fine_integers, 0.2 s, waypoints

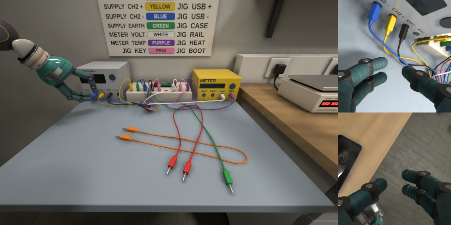R 451 -420 231, 14 -31 -94, -51 -84 20, 19, tips 0 -19 146, 12 18 147, -12 17 147. L 484 475 77, 59 -17 -79, 55 -63 55, 19, tips 0 18 145, 12 -17 147, -12 -18 147. Base. Head 24 31. Camera 191 36 264, 78 35 -52, 41 -91 0
45079,-42006,23072,27589,-7260,3146,1914,0,-1875,14556,1152,1754,14688,-1152,1744,14682,48424,47479,7732,24140,10455,6982,1878,0,1833,14545,1152,-1741,14696,-1152,-1769,14701,0,0,0,4181,5420

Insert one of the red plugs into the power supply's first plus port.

45067,-41998,23037,27594,-7259,3139,1943,0,-1835,14521,1152,1728,14629,-1152,1734,14686,47599,43997,7628,23731,12882,5144,1861,0,1830,14550,1152,-1718,14692,-1152,-1781,14714,17,4,-2,4152,5444
